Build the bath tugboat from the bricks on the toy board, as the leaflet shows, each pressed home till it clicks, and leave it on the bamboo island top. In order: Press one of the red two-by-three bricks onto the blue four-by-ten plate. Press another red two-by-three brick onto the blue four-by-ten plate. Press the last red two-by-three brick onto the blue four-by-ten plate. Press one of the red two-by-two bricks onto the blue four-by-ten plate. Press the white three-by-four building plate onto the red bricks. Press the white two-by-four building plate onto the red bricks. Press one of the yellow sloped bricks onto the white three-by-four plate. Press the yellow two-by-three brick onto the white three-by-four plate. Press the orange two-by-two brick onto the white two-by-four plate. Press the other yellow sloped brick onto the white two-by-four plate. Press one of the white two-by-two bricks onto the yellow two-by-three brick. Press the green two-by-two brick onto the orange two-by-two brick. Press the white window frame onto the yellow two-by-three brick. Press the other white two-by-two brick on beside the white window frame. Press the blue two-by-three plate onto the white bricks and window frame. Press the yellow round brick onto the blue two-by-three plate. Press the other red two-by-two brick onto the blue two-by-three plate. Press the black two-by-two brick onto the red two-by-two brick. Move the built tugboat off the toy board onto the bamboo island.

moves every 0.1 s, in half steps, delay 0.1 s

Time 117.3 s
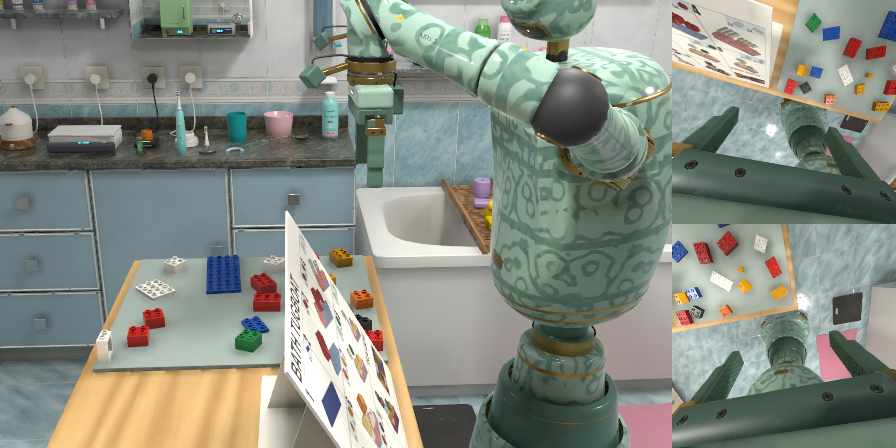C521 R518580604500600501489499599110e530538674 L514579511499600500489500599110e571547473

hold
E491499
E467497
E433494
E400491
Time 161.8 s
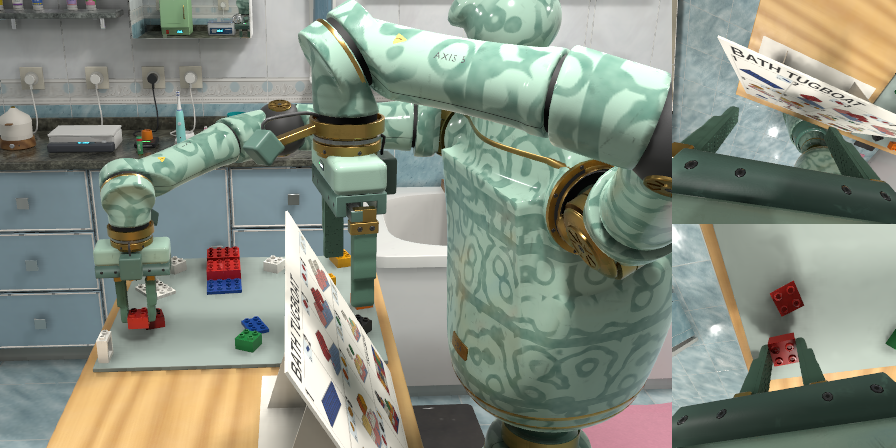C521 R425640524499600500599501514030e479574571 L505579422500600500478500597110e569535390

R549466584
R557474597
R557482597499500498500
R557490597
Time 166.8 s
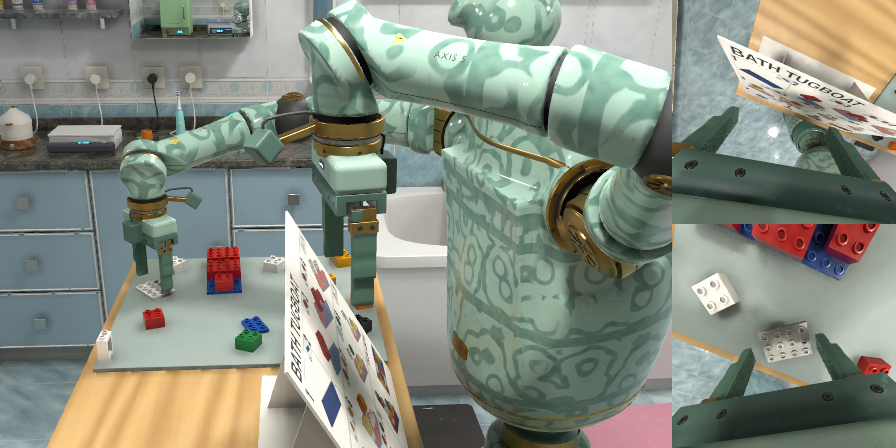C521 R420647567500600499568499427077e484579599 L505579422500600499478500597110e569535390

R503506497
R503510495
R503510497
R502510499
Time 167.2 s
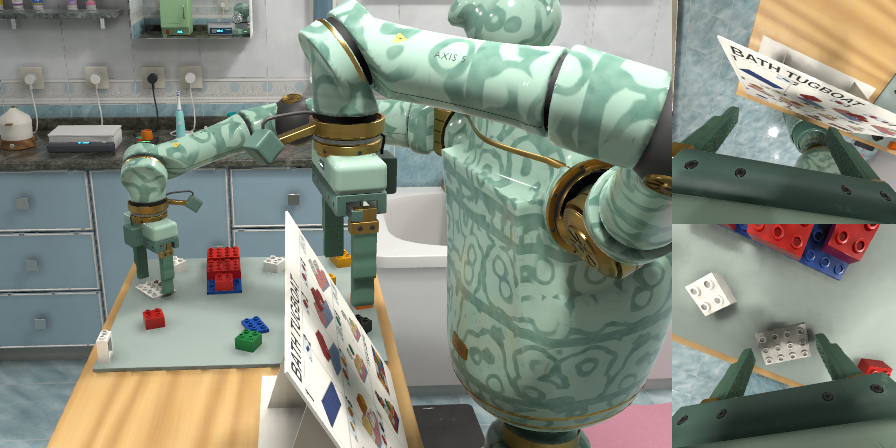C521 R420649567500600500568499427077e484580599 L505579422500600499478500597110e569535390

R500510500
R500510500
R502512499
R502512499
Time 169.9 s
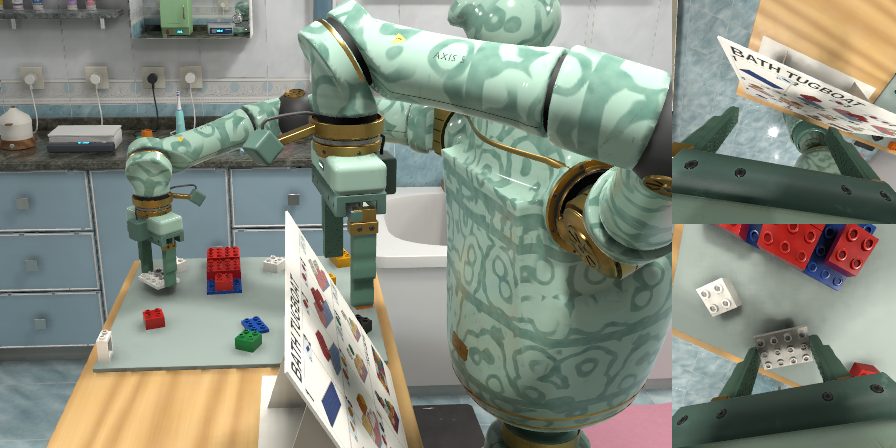C521 R424644570500600500577500436063e487576607 L505579422500600500478500597110e569535390

R570474560499432498500
R573482564501430498500
R572492562501430498500
R567498559501434498500
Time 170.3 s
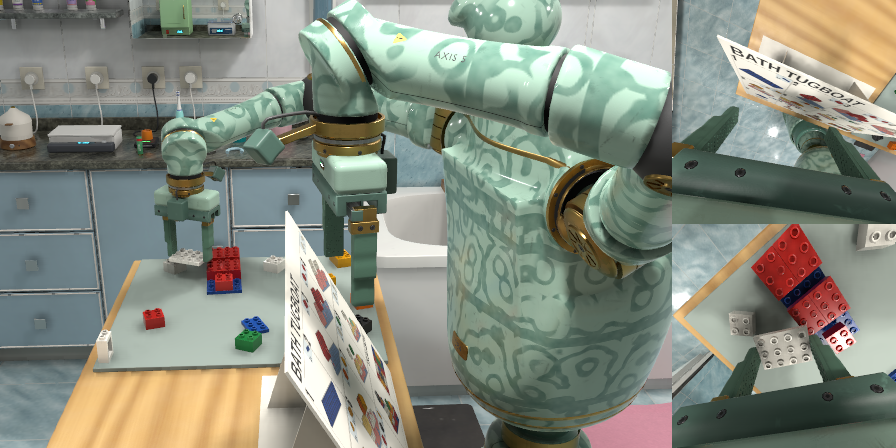C521 R439640582499600500598501481063e499572624 L505579422500600500478500597110e569535389

R553502546501448498500
R534506528499468498500
R518512514499484498500
R505514505
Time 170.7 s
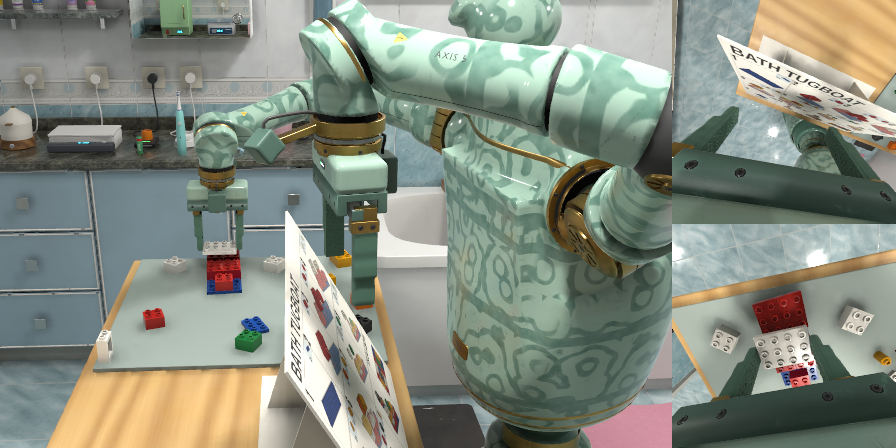C521 R448641591499600500599501514063e507572632 L505579422500600500478500597110e569535389

hold
R500502500
hold
hold
R502506499
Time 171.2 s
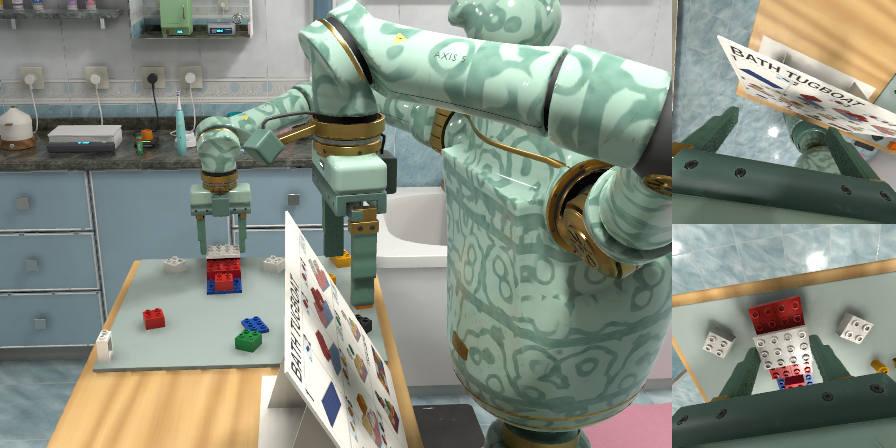C521 R449642591500600500599500514063e507573631 L505579422500600499478500597110e569535390

R501510498500498500500
R501510498
R500510500
R500516500
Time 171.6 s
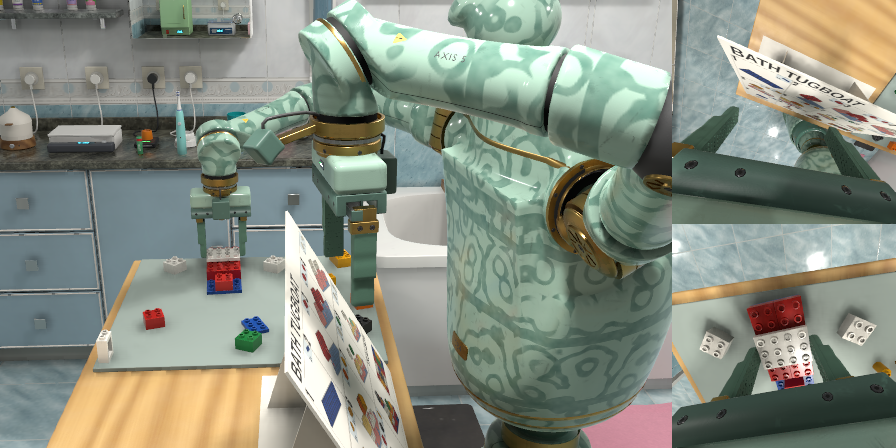C521 R449644590500600500599500515063e506574631 L505579422500600499478500597110e569535390

R502524499
R502530499
R502530499
hold
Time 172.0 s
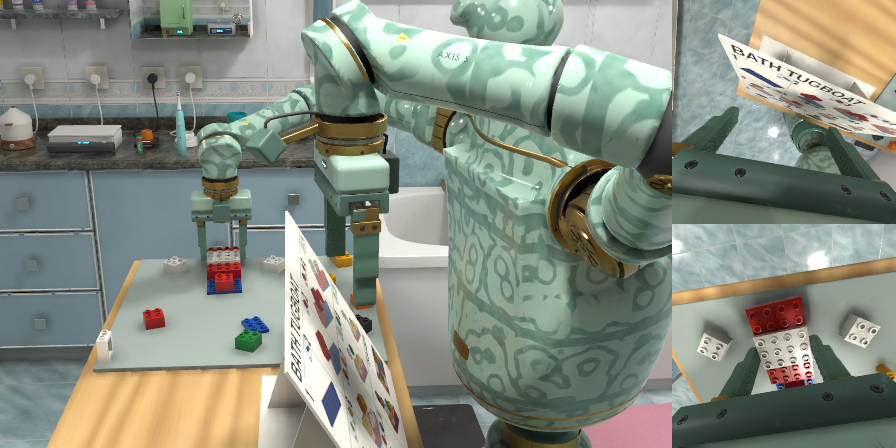C521 R449645590499600500599501515063e506574631 L506579422500600500478500597110e569535390

hold
hold
R502514501
R501502502499500498511
R500500500
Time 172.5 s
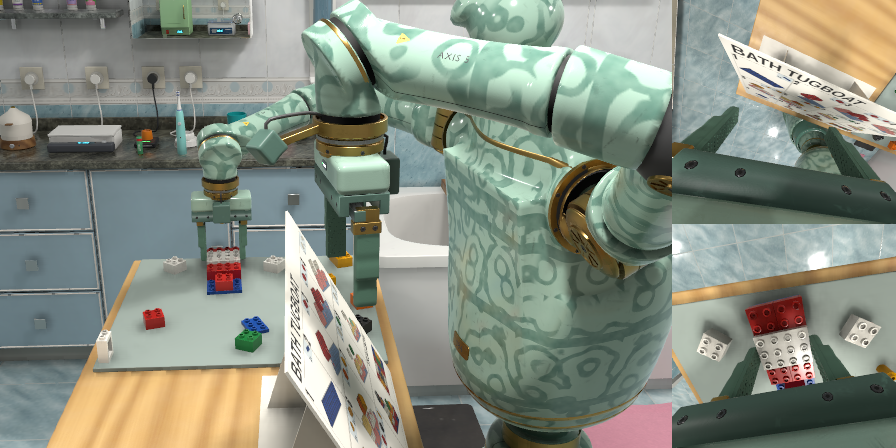C521 R449645590499600500599501515067e506574631 L505579422500600500478500597110e569535389

R500494500
R504476499
R502460499
R500462500
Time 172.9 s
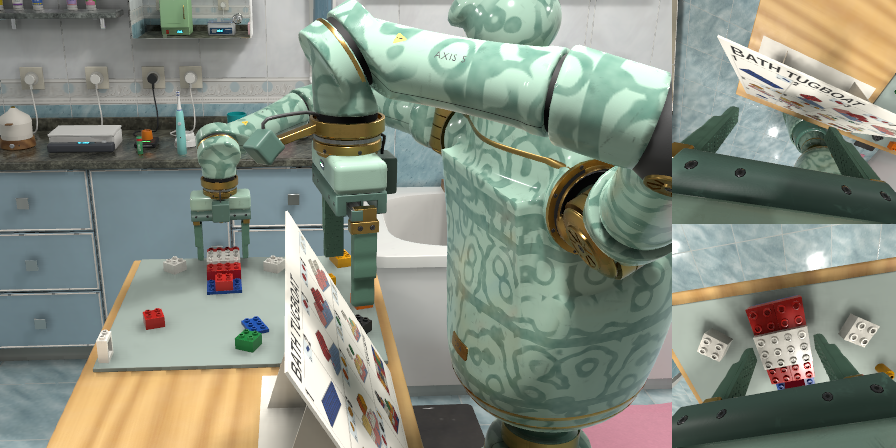C521 R449643590500600500599500515074e507573631 L505579422500600499478500597110e569535390

R500474500
R502486499
hold
hold
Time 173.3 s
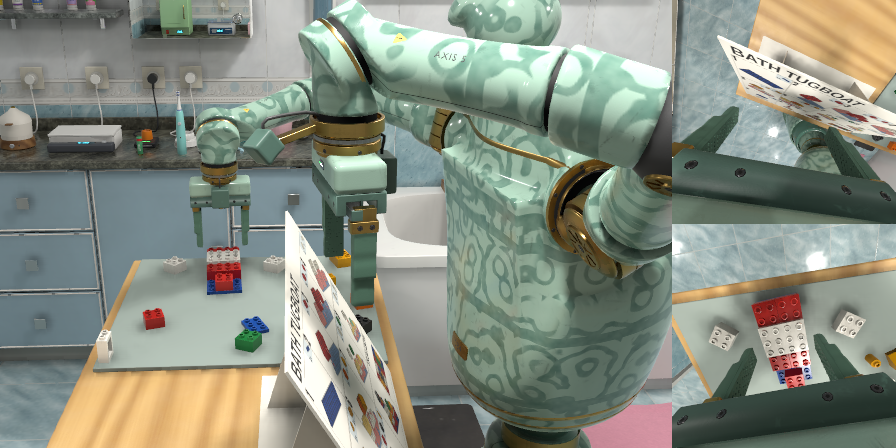C521 R449638590500600500599500515074e507572632 L505579422500600499478500597110e569535390

hold
hold
hold
R501502502
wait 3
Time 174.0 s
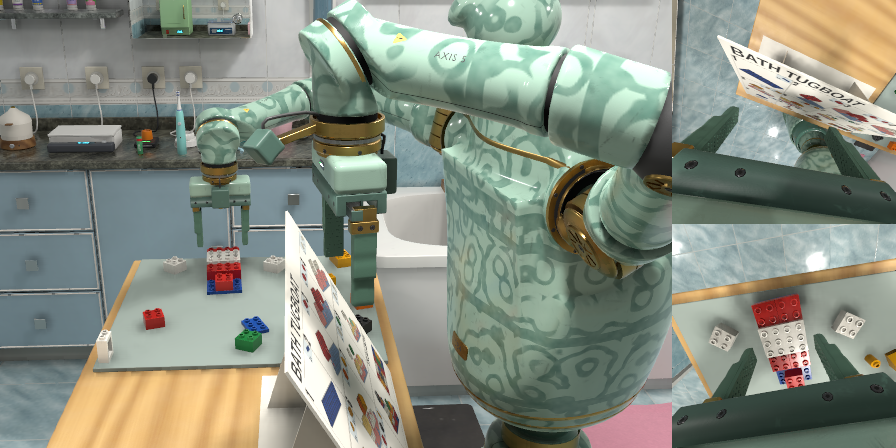C521 R449638591500600500599500515074e507572632 L505579422500600499478500597110e569535390

B498501495
B492505480
B485511463
B480514453
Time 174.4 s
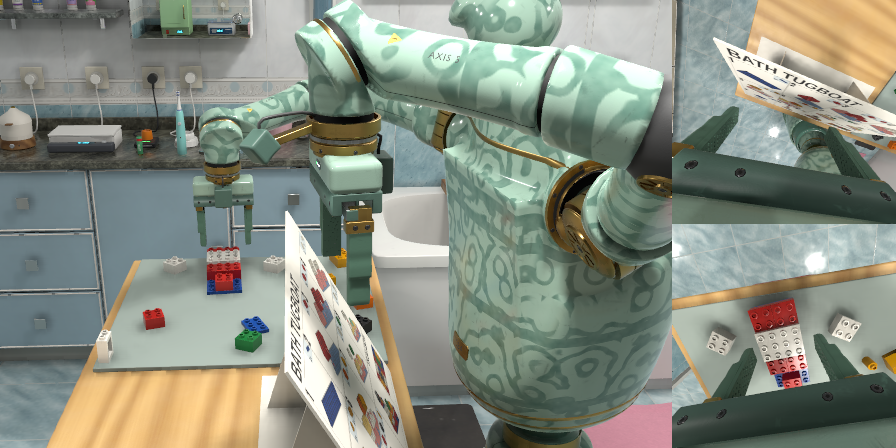C521 R454639595500600500599500511074e517572635 L503579425500600500482500598110e565535389

B481513454
B486510466
R496502500 B493505483
hold
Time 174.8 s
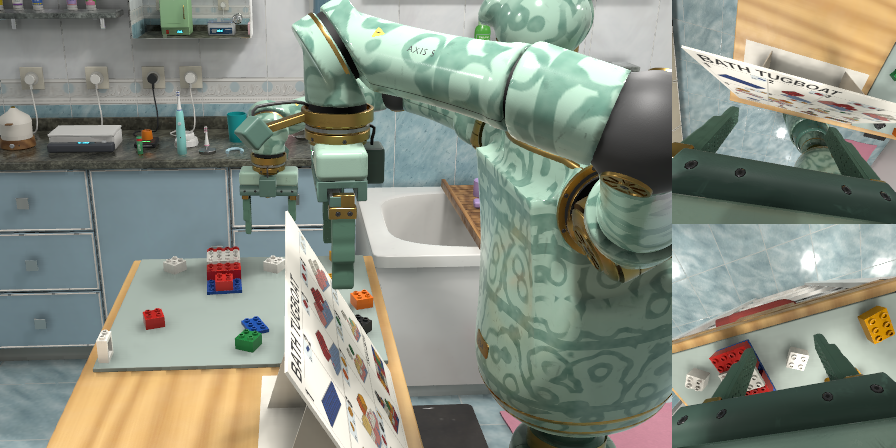C521 R472638607500600500600500499074e536572638 L502579432500600499493501600110e559535389

hold
hold
hold
hold
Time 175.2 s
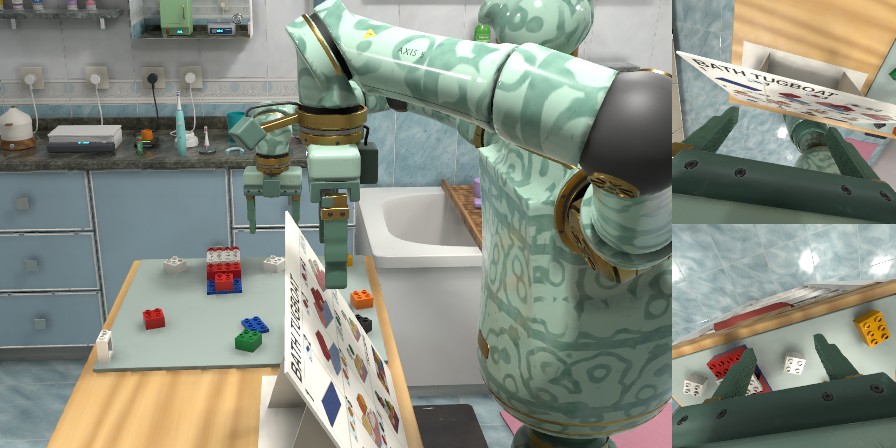C521 R472638607500600500600500499074e536572638 L502579432500600499493501600110e559535389

hold
R507500486500506500472
R514500468500512500500
R525502439500522500500
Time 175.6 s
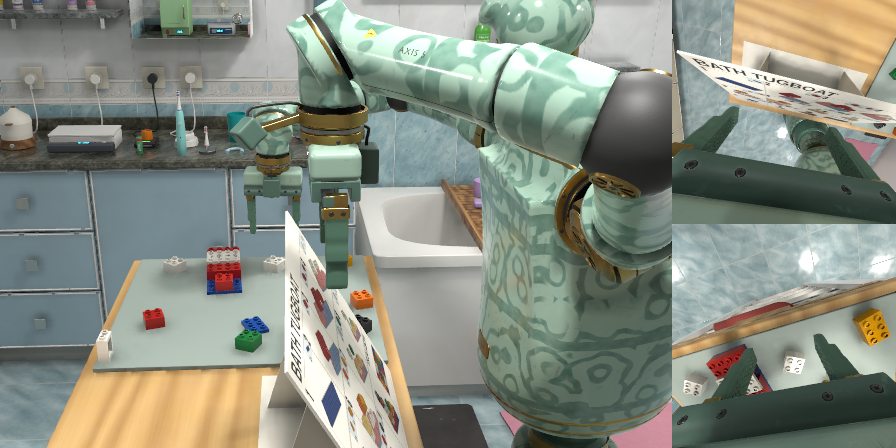C521 R473638605500600500600500496060e536572638 L501579432500600499493501600110e559535389

R534504413500532500500
R538504402498536501500
R540506402498536501500
R540506402498536501500
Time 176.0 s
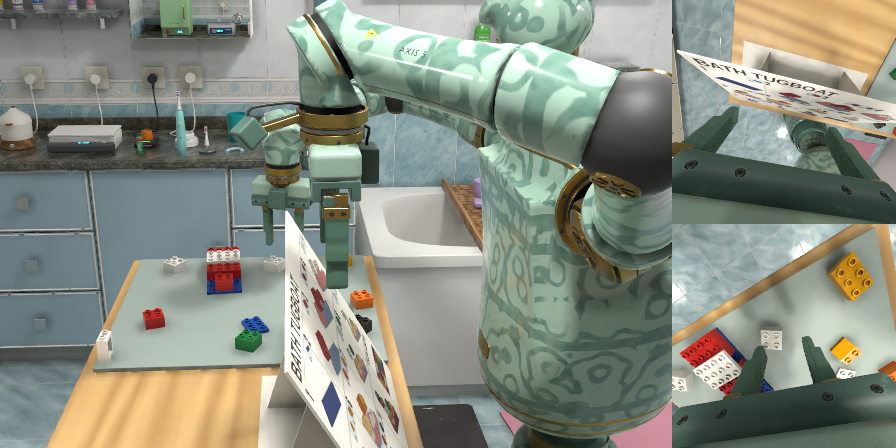C521 R480639587499600500596501474046e531573635 L501579431500600499493500600110e559535389

R540508402499538498500
R540510402499538498500
R539512404497536499500
R531514427497526499500e462510462
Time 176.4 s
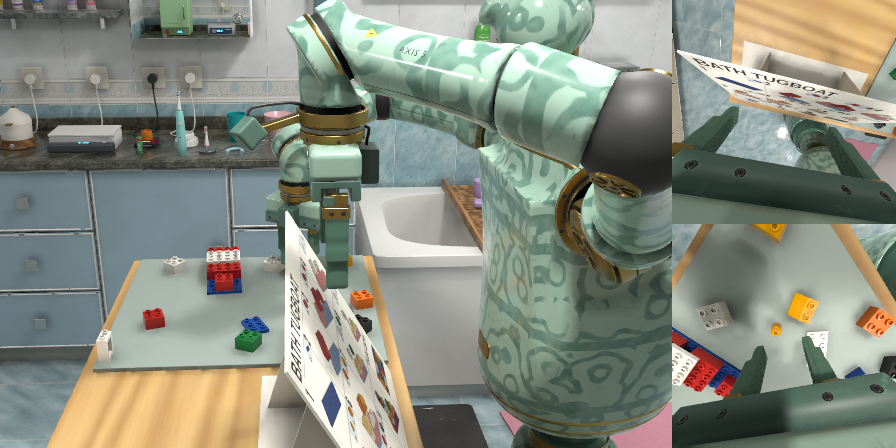C521 R488641566500600501586500448046e521576627 L501579432500600499493501600110e559535389

R519518454498516501500
R508520479498508501500
R504520494
R503514501
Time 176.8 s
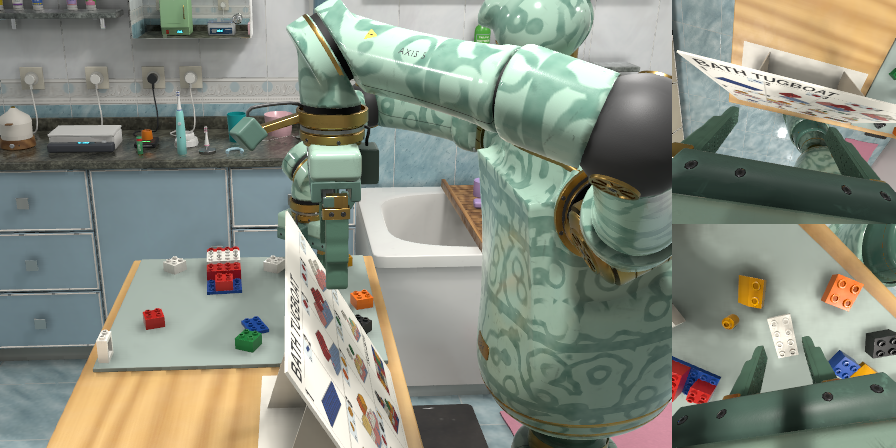C521 R492645557500600500579500439046e518578623 L501579432500600500493500600110e559535389

R503506501500500500500
R500500500
hold
hold
R502504504
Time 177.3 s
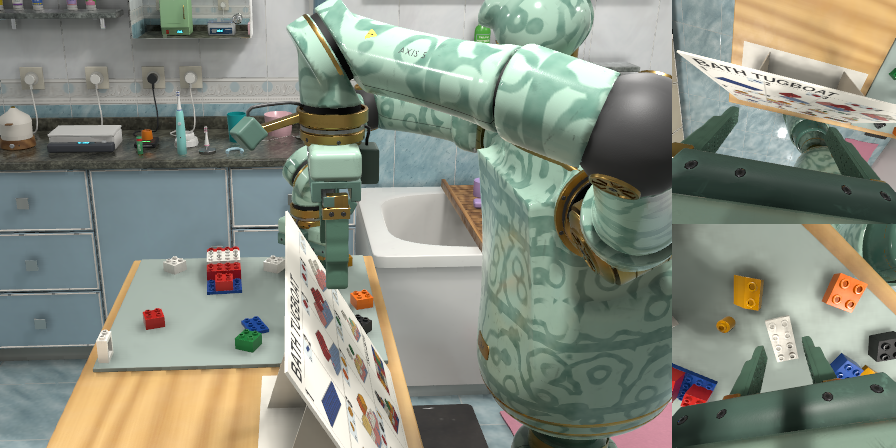C521 R492647557500600500579500439046e518578623 L502579431500600500493500600110e559535389

R502508505
R503516503
R503520501
R502516499
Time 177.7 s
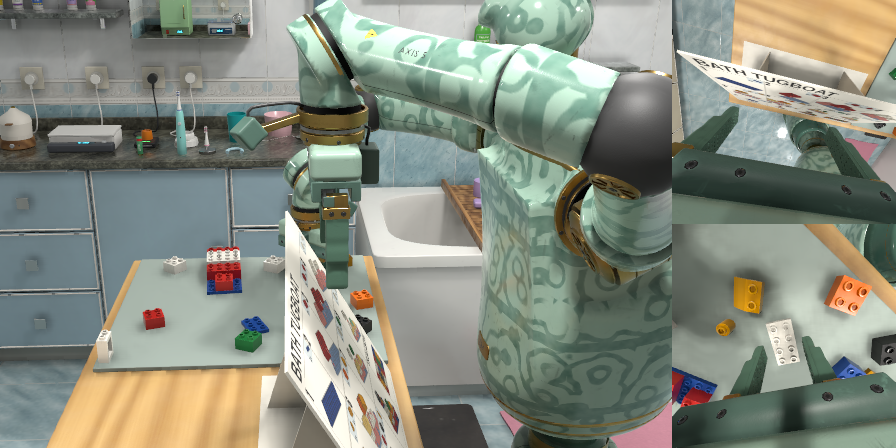C521 R492649558500600500579500439046e518580624 L502579432500600500493500600110e559535389

R500508500500500500474
R500504500
hold
hold
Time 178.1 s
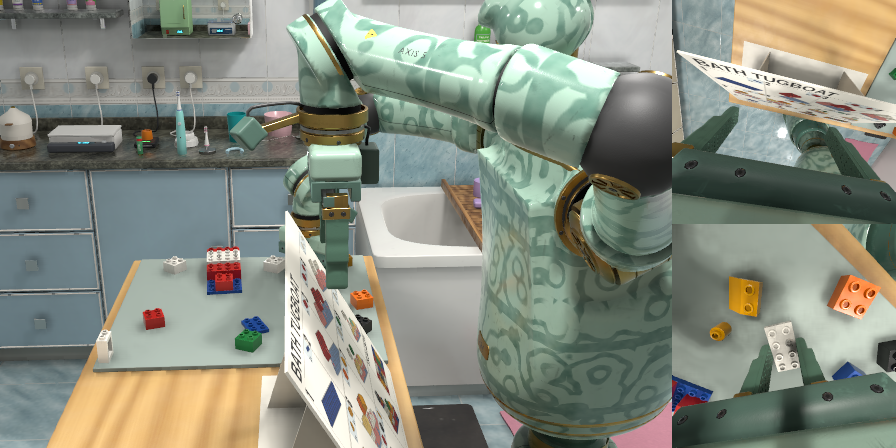C521 R492651558500600500580500439031e518581623 L502579432500600500493500600110e559535389

R501498502
R501488502
R498478501
R485472505500492500500
R468472512500482500500
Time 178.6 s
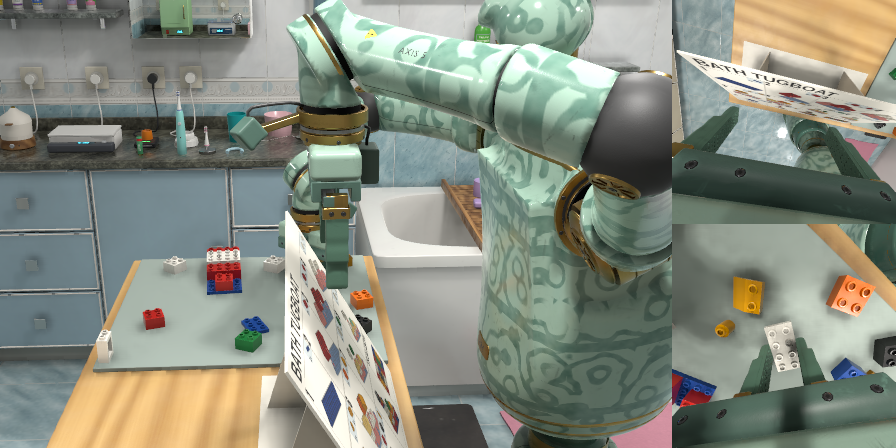C521 R491647559500600500581500441031e518579624 L502579432500600500493500600110e559535389

R436474524500464500500
R410478533502450499500
R398478536503444501500
R398482536501444502500
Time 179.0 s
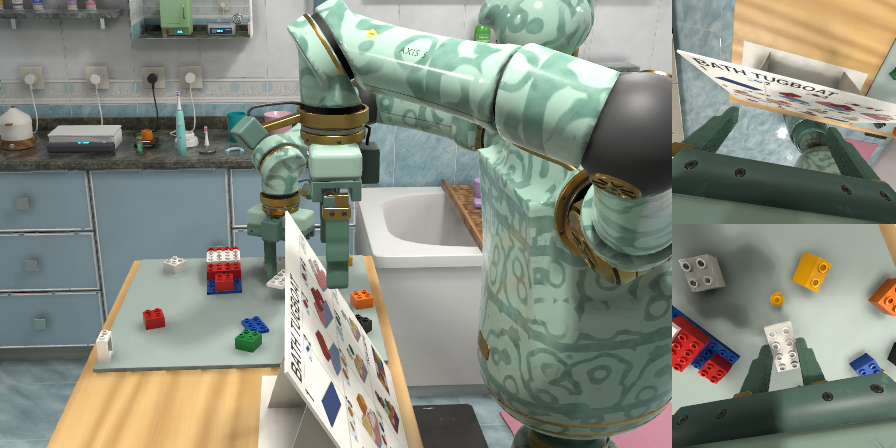C521 R477643564501600500594499465031e517575622 L502579432500600499493501600110e559535389

R398486536501442502500
R401490537501444502500
R423496528501456502500
R453502517501472502500
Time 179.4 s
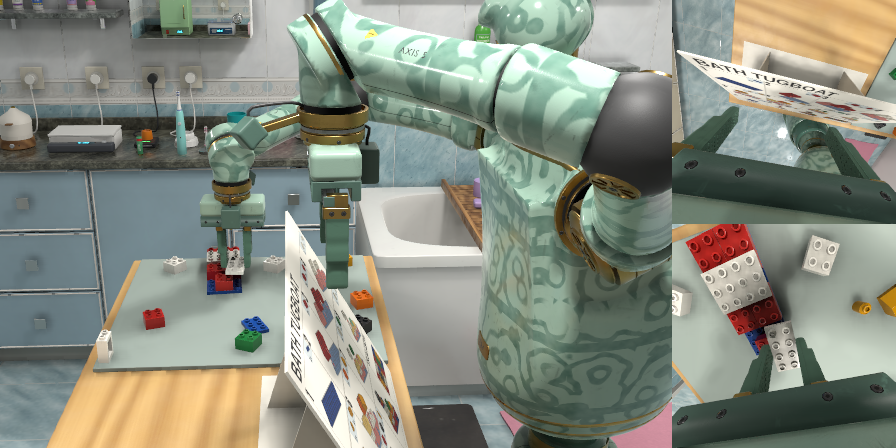C521 R454640572501600500600499508031e511572614 L501579432500600499493501600110e559535389

R480508509501486502500
R495512502
R500508500
hold
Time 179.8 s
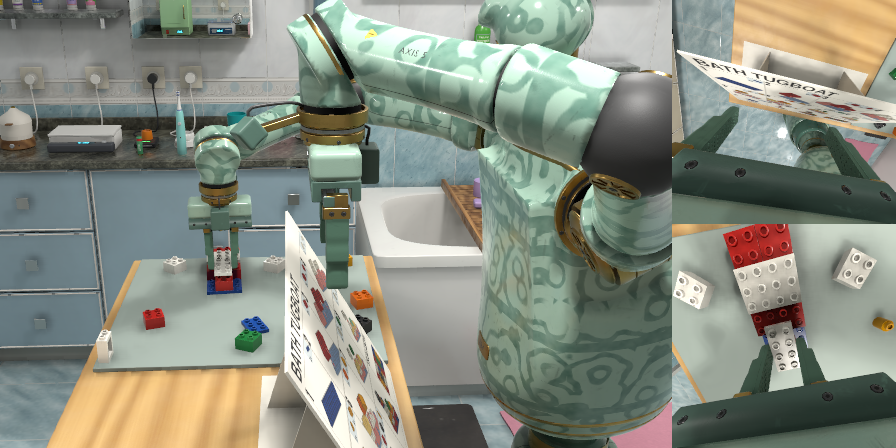C521 R451642573500600500599500515031e509573612 L502579432500600499493500600110e559535389

hold
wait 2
R501504502
R502508504
R503510503
